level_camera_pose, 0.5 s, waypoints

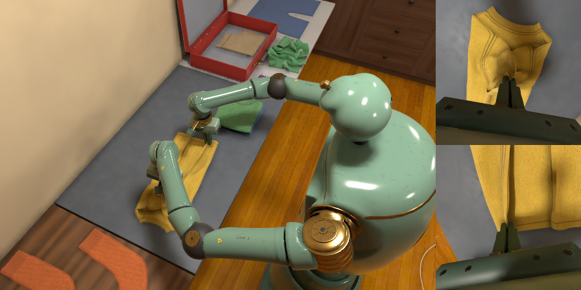R -27 1043 868, 13 99 -5, -94 14 31, 2. L -173 1007 623, -10 99 3, -94 -10 33, 2. Base. Camera 1862, 1 78 63, 100 -1 0
R493761467513599495406514531002 L457752406490599503406490533002 B500500500

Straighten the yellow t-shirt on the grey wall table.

R491763467515599495406516531001 L452759407490599504406489533000
